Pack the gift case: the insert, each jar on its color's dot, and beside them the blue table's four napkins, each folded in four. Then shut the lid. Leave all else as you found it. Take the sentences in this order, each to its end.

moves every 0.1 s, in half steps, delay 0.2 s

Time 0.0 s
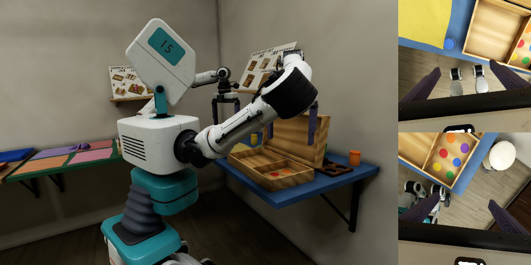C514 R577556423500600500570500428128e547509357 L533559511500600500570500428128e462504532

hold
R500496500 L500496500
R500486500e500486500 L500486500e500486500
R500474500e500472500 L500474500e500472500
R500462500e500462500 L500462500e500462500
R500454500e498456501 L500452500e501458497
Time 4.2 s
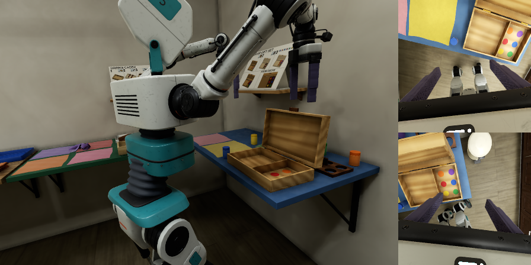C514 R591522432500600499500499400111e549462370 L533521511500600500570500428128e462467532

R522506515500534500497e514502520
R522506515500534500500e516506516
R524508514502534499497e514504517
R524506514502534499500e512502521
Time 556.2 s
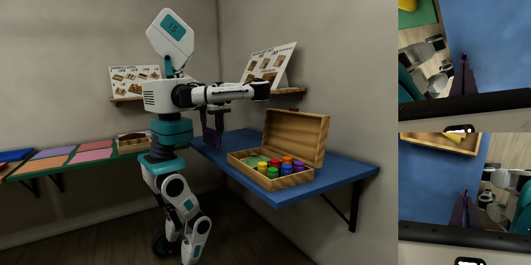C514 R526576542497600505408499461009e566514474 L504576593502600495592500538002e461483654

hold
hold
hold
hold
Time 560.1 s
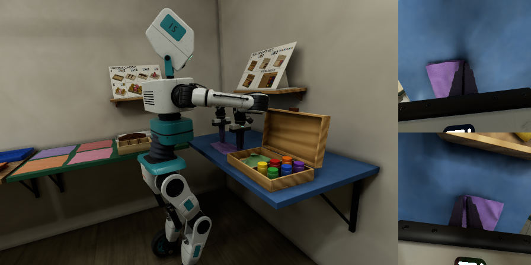C514 R557608555497600505408500461009e565528478 L536608606502600495592500538002e480506648

hold
hold
hold
hold
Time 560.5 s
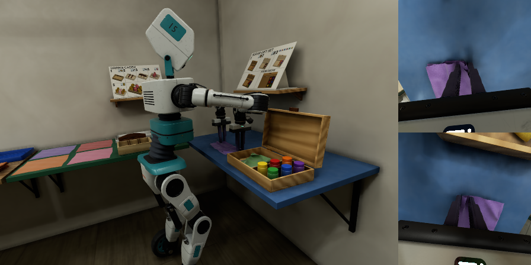C514 R557608555497600505408499461020e565528478 L536608606502600495592500538020e480506648

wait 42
R501500502 L501500502
R504500503 L504500503
R506500503 L506500503
R510498506 L511500503
R513498507 L514498504
R515498506 L515500506
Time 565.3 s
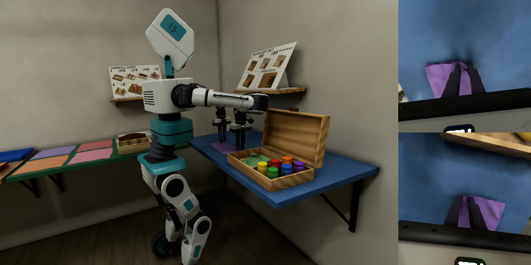C514 R559608556497600505408499461020e565528478 L537608607502600495592500538020e480507647

R517500506 L516500507
R518500508 L518500508e510498490
R518498508 L518498508
R517496506 L518496508
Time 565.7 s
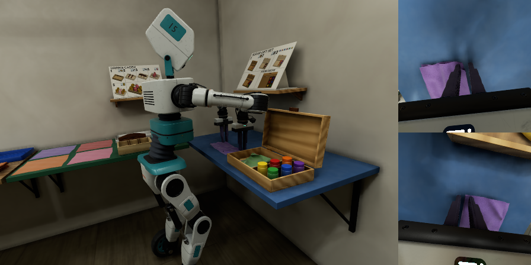C514 R562608557497600505408499461020e566527480 L540608608502600495592500538020e481508646

R516492505 L515492506
R511482503 L511484503
R506472503 L506472503500500500500
R501462502 L503462501
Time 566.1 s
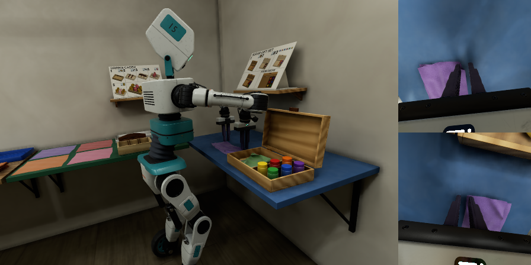C514 R566606558497600505408499461020e566527481 L544606610502600495592501538020e482507645

R498466501500498500500 L499464503
R496480500500494500500 L497478504
R492492502500488500504 L493488508500502500503
R489492504497484499500 L491488512
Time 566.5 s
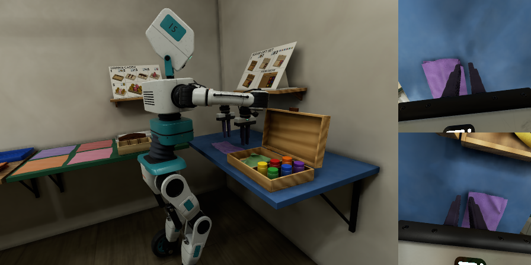C514 R566599559497600505408500460020e566524481 L544599610502600495592500538020e481504645

R485488506497480499508 L488484516501502502506
R482488508499474498500 L485482518501504502500
R481486506499472498505 L486480520500504500503
R481486506497472499500 L484478520500504500500
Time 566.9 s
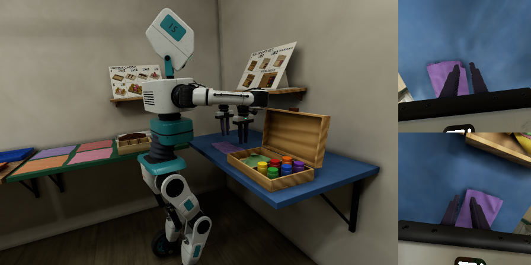C514 R563597560497600503414500448028e566523482 L542596613501600495593501537026e479502647

R479486507498472501504 L484478520501504502503
R479486507500472500500 L484478520501504502500
R481486506499472498503 L484478520500504500504
R480488509497472499500 L483478519
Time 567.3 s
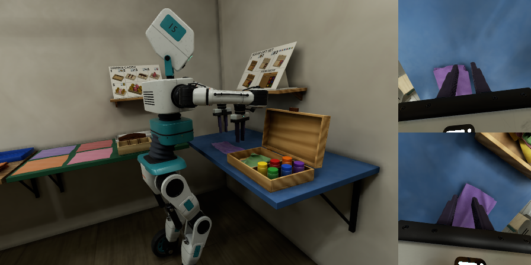C514 R558594561497600502428499431037e567522485 L539591617501600495594501533032e475499650

R479492512497472499500 L483478519501502502503
R482496513500472500500 L483478519503504501500
R482498513500472500504e501492513 L480480518
R480500514500472500500 L480480518500504500500
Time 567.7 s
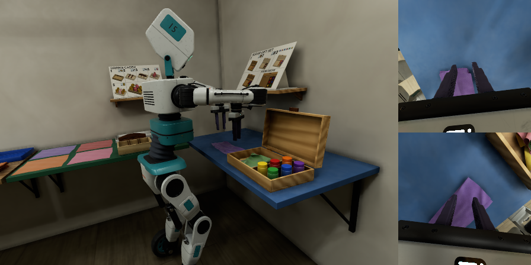C514 R554592563498600500444499417040e567521489 L535586622501600496595501531039e470497653

R481500515500472500500 L481480520501506502505
R481500515500472500500 L480480518501506502500
R482500513500472500503 L479480516501506502503
R480500514500472500500 L478480517500506500500
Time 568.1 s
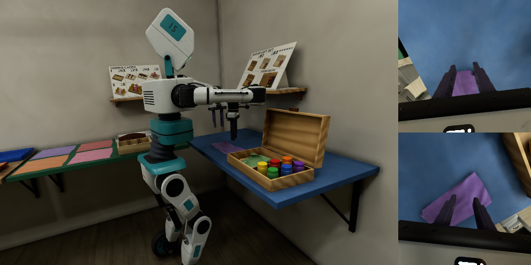C514 R550592567498600500463499407044e567520492 L531582626500600497596500528044e465494656

R481500515500472500500 L478482517502506499500
R481500515499472498500 L476482518503506501500
R481500515499472498504 L478482517501506502505e478486506
R481500515500472500500 L478480514501506502500
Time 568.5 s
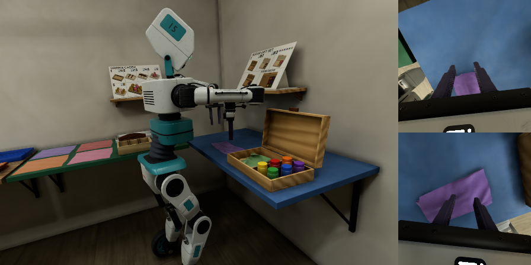C514 R546592570499600500484499401047e566520497 L526578629501600498597500523047e459493659

R483500514502472499500 L477480515501506502500
R482500513502472499500 L478482517501506502500
R480500514500472500503 L478482517501506502505
R481500515500472500500 L478480517502506499500
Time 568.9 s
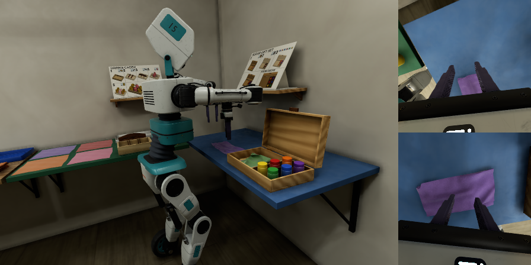C514 R542592573500600500506500400051e566520501 L521573633500600498598501519052e453490660

R483500514500474500500 L478482514502504499500
R486500512500478500500 L482486513501504502500
R489500509500482500500 L487488510501504502503
R491500508500488500500 L491492508
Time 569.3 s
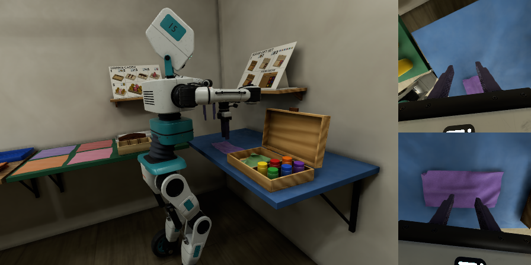C514 R537592576500600499526499403054e565520506 L516569636500600499599500515057e447489662

R493500504500492500503 L493496504500502500500
L497498502
R500500500
hold
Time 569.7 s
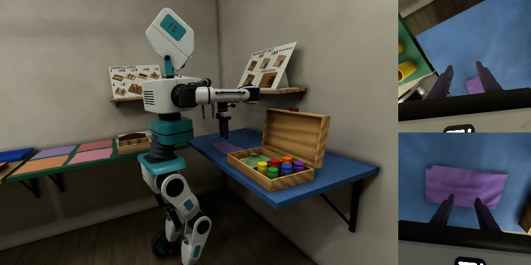C514 R536592577500600499534499406054e564519508 L514568638500600500599500513060e444489663

hold
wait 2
R503508501
R503520501
R505532502
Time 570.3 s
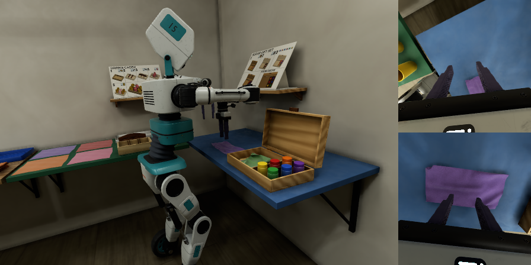C514 R536592577500600499534499406057e564519508 L514568638500600500599500513060e444489663

R506538503
R506542503
R506540503
R506534503
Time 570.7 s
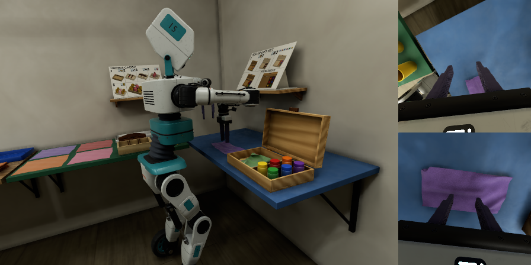C514 R537599578500600499534499406057e564523508 L514568638500600500599500513060e444489663

R504524503
R503512501500498500500
hold
R500500500
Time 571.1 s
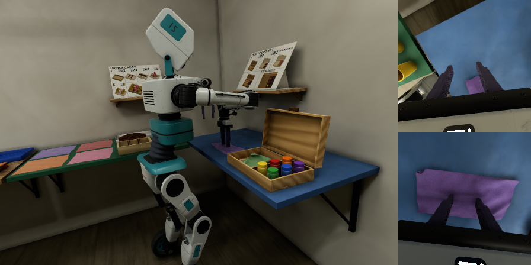C514 R538605578500600499534499406057e563526509 L514568638500600500599500513060e444489663

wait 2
R500502500
R500506500
R500508500
R500506500
